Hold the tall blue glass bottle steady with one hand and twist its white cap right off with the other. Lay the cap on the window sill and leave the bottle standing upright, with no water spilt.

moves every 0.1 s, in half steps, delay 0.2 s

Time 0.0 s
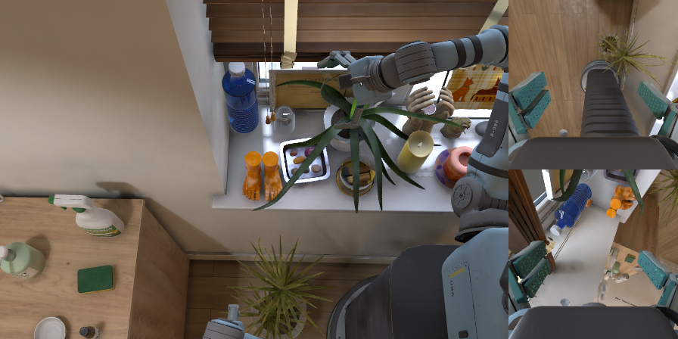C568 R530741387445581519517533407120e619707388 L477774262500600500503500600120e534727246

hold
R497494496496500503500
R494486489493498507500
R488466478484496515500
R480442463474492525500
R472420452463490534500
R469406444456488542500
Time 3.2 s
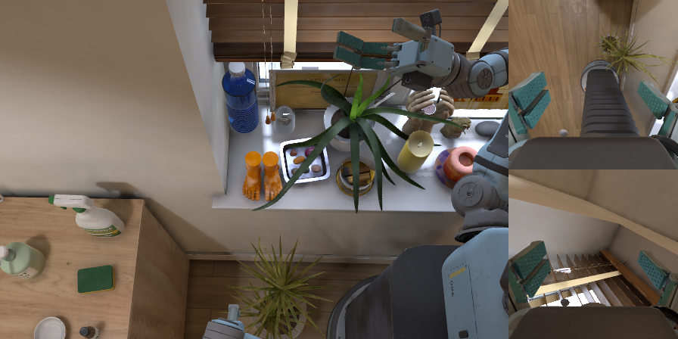C568 R533661367416446503550420467120e633714388 L477774262500600500503500600120e534727246

hold
hold
R502498498
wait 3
R500502500 L500504498
R500512500e500510498 L500514498e502510500
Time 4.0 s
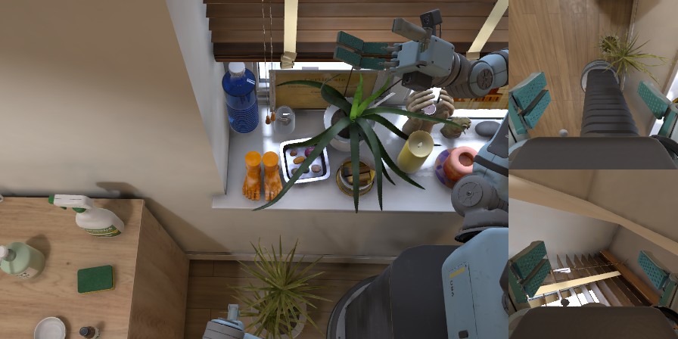C568 R533661367416446503550420467120e633714387 L477774262500600500503500600120e534727246

R500528500e501526496 L502526500e500528500
R500542500e501542496 L502542500e502542500
R500552500e498552502 L500550500e502546500
R502556500e495558509 L500556500e500550500
R502552500e497552507 L500552500e498548500
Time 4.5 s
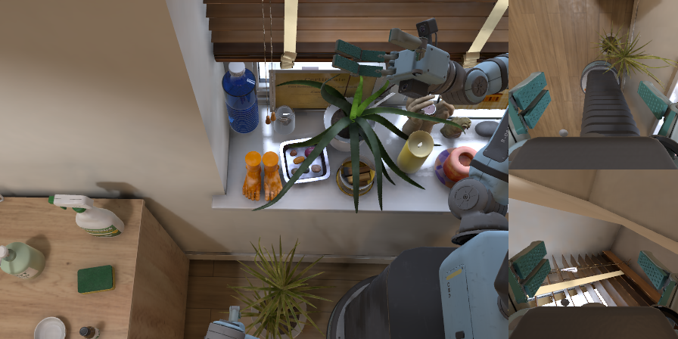C568 R533668367416446503550420467120e633719388 L477781262500600500503500600120e534732246

R500544500e500542500 L502544500e500544500
R500544500e500542498 L502544500e500544500
R502544500e500544500 L502544500e500546500
R502544500e500542500 L502544498e500544500
R500544500e500542500 L502544500e500544500
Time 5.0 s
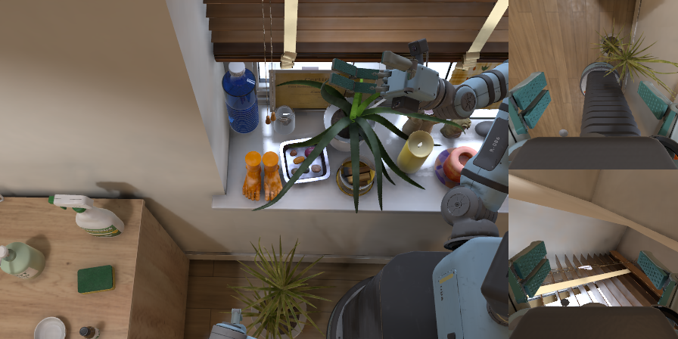C568 R533681367416446503550420467120e632734389 L477794262500600500503500600120e534745246

R500546500e500542500 L500546500e500546500
R500542500e501540496 L500542500e500544500
R500534498e506530489 L502534498e500542500
R502522498e506520487 L502522498e500532500
hold
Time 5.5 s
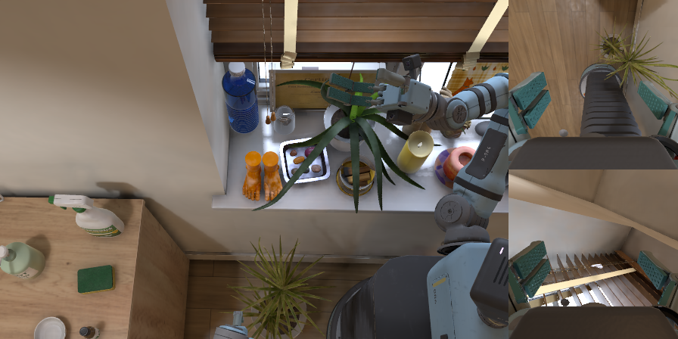C568 R533693367416446503550420467120e633746389 L477806262500600500503500600120e534757246

hold
R500500500
hold
hold
R511502504494502503500
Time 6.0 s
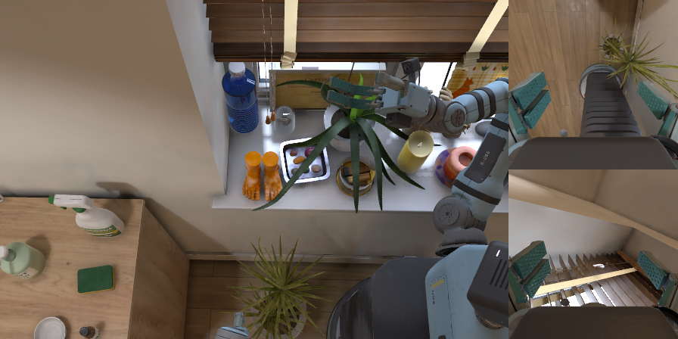C568 R533695367416446503550420467120e633748387 L477808261500600500503500600120e534761246

R524502508487502506490
R546504519474502512500
R565510528462500516482
R575514536453496522500
R572516543447492525491
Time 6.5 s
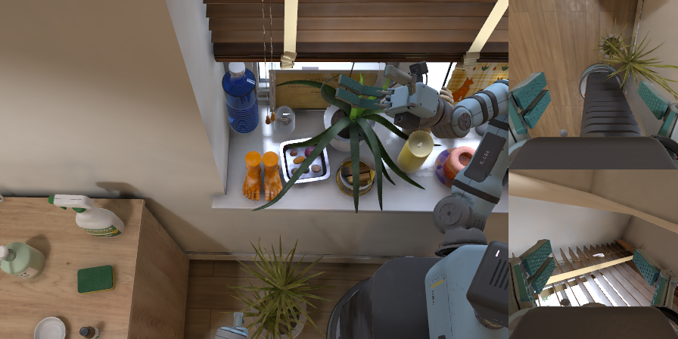C568 R540696370420442511555420477107e634752389 L477808261500600500503500600120e534761246

R555516542445484523500
R537514539443476523493
R520510535445472525500
R505508530449470522496
R494508525453470520500
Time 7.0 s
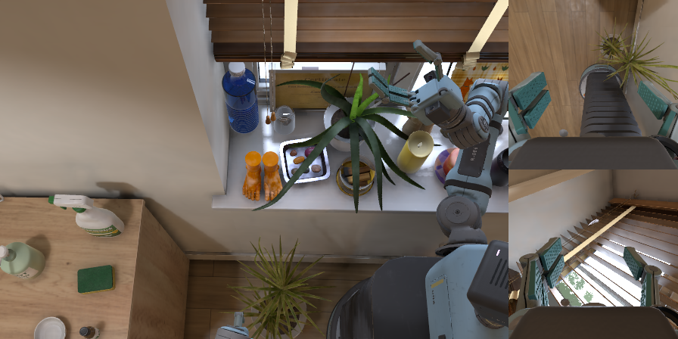C568 R555699380429436530570433524087e626771400 L477808262500600500503500600120e534761246

R489506522457472519497e431524513
R487506518464476516500e431522509
R484508513469478511497e432518505
R482508511471478511500e450512502
R477508510471480511496e460510500 L500500500
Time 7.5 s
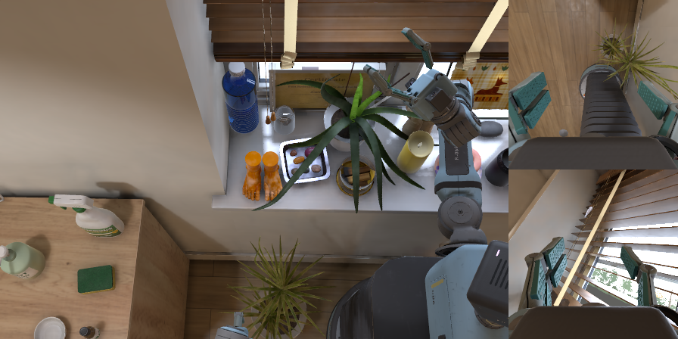C568 R553701386431437536567461563077e608779405 L477808262500600500503500600120e534761246

R471510511467478511500e449512498
R463514510461474512495e430516493
R449520510456472513500
R435526511449470512494
R421536511445472509500
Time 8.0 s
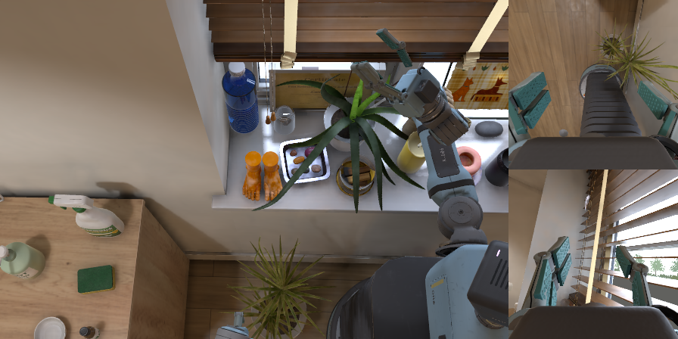C568 R545704388429441539553491584067e593783405 L477808262500600500503500600120e534761246

R414546508444478503495
R408562505446486495500
R406576505449492486500
R408590505452498479500
R412598504455504475500
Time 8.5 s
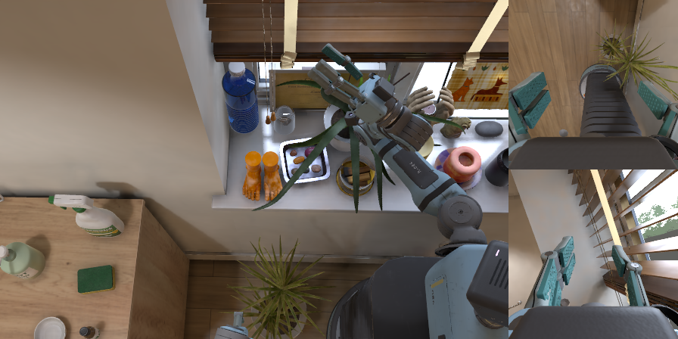C568 R522716391422461549536536586055e561790392 L477808262500600500503500600120e534761246

R417606501459508470500
R425610500462510468500
R431614501466514463500
R438616502469518460500
R446620503473520460500
